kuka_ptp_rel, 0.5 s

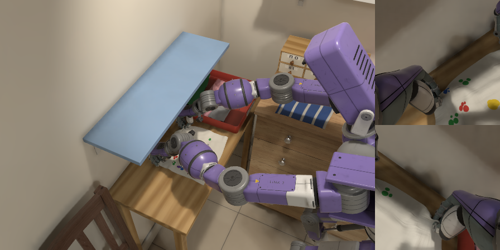R joints 111 7 -98 37 65 -42 43, 752 -71 12, 3 1 -100, 100 3 3, 0, tips 16 44 120, 21 58 123, 4 59 123, -12 60 121. L joints 105 19 -84 49 51 -48 44, 744 137 13, 4 0 -100, -100 -3 -4, 0, tips 17 -46 120, 21 -60 124, 4 -61 124, -12 -61 122. Torso joints 343. Base. Camera 190 826 1168, 35 -58 -73, -88 -48 -4

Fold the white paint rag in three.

R: PTP_REL {A1 1.38, A2 1.28, A3 -4.12, A4 3.34, A5 1.22, A6 0.65, A7 3.44}
R: GRIP(0.2)
R: SET_thumb({thumb_x 0.4, thumb_y 3.7, thumb_z -1.0})
R: SET_index({index_x -0.4, index_y -4.7, index_z -0.7})
R: SET_middle({middle_x 0.7, middle_y -4.7, middle_z -0.6})
R: SET_ring({ring_x 0.0, ring_y -4.4, ring_z 0.1})
L: PTP_REL {A1 -0.23, A2 0.86, A3 -0.08, A4 1.81, A5 -0.72, A6 -0.45, A7 1.12}
L: SET_thumb({thumb_x 0.1, thumb_y -2.2, thumb_z -1.3})
L: SET_index({index_x 0.3, index_y 3.0, index_z -1.2})
L: SET_middle({middle_x -0.3, middle_y 3.2, middle_z -0.8})
L: SET_ring({ring_x 0.0, ring_y 1.8, ring_z 0.0})
